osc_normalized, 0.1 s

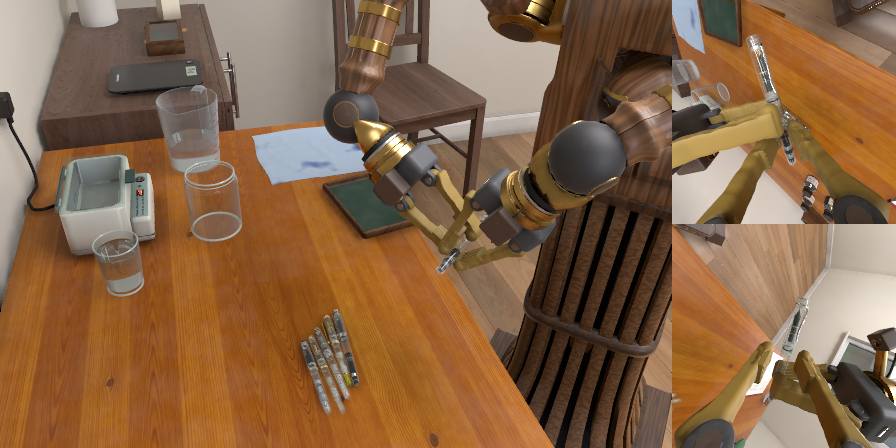R 476 -162 187, 7 82 -57, 5 57 82, 28. L 507 -152 187, -6 -57 -82, 6 82 -57, 11. Camera 1113 33 666, -70 -42 -58, -51 86 0

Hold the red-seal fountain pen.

[0.000, -0.053, 0.038, -0.002, 0.035, -0.024, 0.44, 0.000, 0.000, 0.000, 0.000, 0.000, 0.000, 1.00]
